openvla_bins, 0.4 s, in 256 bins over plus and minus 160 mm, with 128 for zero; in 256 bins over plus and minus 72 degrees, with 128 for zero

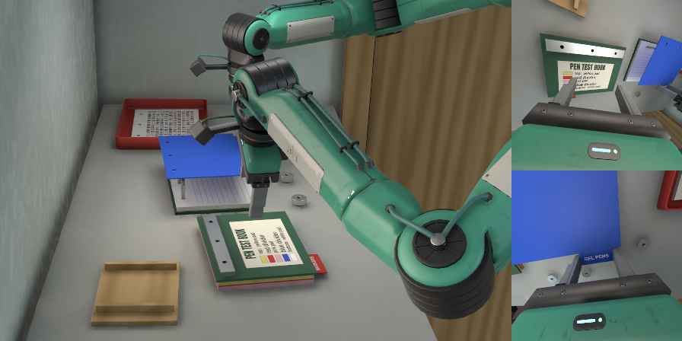R -23 -62 1665, -3 92 40, -18 -39 90, 59. L -6 30 1322, -10 70 71, -16 -72 68, 75. Base. Camera 668, 3 -92 -39

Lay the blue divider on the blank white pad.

139 133 133 128 128 129 114 128 128 128 128 128 128 174 128 128 128
